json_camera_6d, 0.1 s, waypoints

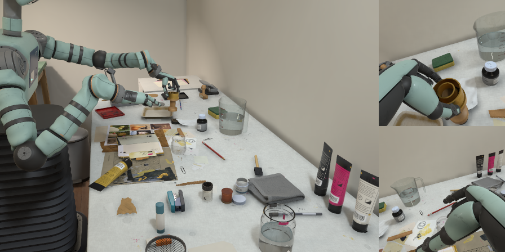R -153 -81 1191, 28 25 93, 94 13 -32, 59, tips 13 -9 104, 13 89 104, 5 36 65. L -76 -146 1511, 25 97 3, -80 22 -55, 28, tips 14 -12 105, 13 -66 106, 5 -38 53. Base. Camera 575, 0 -93 -37
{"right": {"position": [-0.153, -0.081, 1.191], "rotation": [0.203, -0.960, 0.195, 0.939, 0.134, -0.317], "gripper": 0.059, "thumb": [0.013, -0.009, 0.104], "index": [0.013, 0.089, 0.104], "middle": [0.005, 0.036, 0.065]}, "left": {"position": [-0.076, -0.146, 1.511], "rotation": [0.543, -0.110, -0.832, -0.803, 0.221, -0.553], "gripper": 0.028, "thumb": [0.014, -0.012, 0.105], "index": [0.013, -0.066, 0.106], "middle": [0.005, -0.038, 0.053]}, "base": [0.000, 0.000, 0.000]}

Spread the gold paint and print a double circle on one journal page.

{"right": {"position": [-0.154, -0.082, 1.191], "rotation": [0.202, -0.960, 0.194, 0.939, 0.134, -0.318], "gripper": 0.071, "thumb": [0.013, -0.010, 0.104], "index": [0.019, 0.089, 0.104], "middle": [0.004, 0.068, 0.101]}, "left": {"position": [-0.076, -0.147, 1.511], "rotation": [0.541, -0.107, -0.834, -0.804, 0.225, -0.550], "gripper": 0.012, "thumb": [0.015, -0.034, 0.100], "index": [0.015, -0.044, 0.101], "middle": [0.005, -0.038, 0.053]}, "base": [-0.001, -0.001, 0.000]}
